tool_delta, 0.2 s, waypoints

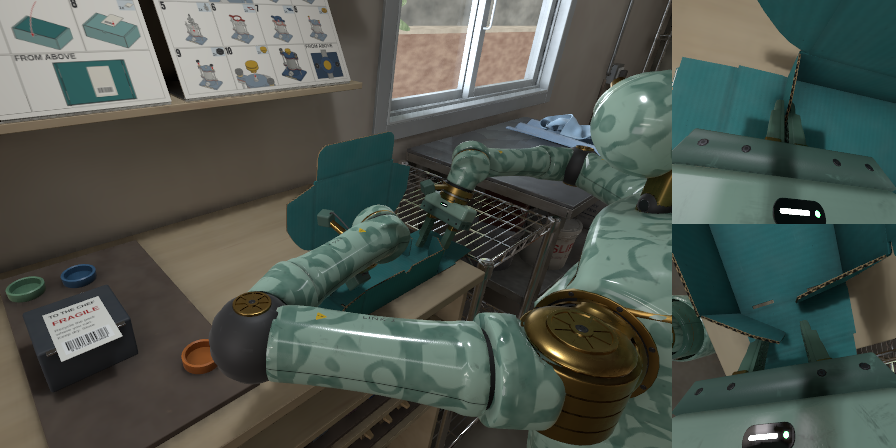R 237 493 825, -31 93 -17, -60 -6 80, 44. L 3 492 675, -40 80 45, 75 0 66, 2. Base. Camera 521, 2 47 88, 100 -5 0

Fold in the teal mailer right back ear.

R520507507507500522501 L496500505500497500498 B500501500
